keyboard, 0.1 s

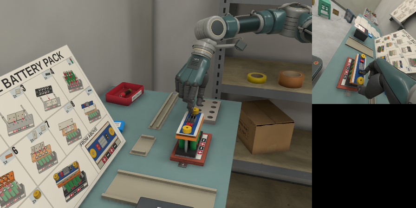R 113 405 823, 1 100 1, -54 1 -84, 20, tips 15 22 124, 15 71 125, 7 43 74, -10 40 66, -22 39 59. Base. Camera 517, 0 44 90, 100 0 0

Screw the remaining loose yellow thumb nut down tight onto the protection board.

> q12
